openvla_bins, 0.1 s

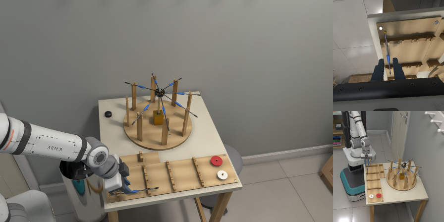R -132 253 927, 32 62 71, -21 -69 69, 20. Camera 880, 6 -72 -69

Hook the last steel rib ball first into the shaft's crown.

128 129 130 128 128 128 46
